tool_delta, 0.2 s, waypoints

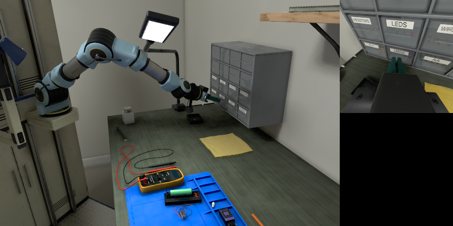R 214 402 1154, 74 41 53, 54 11 -83, 4. Camera 541, -1 37 93, 100 4 0

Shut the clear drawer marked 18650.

R500499497500501500503
